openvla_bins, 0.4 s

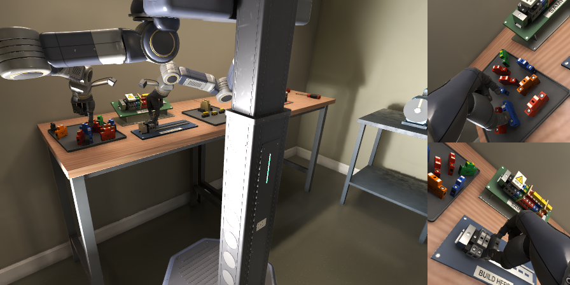R -263 -114 1135, -6 91 41, -64 -35 68, 10, tips 16 30 124, 15 65 125, 7 44 63, -10 41 57, -22 41 52. L -484 -84 1017, -4 91 42, 47 39 -79, 23, tips 15 -20 125, 15 -73 126, 6 -44 74, -10 -40 66, -21 -39 59. Base. Camera 1235, 3 -92 -39

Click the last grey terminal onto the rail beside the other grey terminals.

124 134 125 129 126 129 0 128 129 127 128 126 127 128 128 128 128 129 127 128 129 127 128 128 128 128 128 128 63 128 128 128 128 128 128 128 128 128 128 128 128 128 128 128 128 128 128
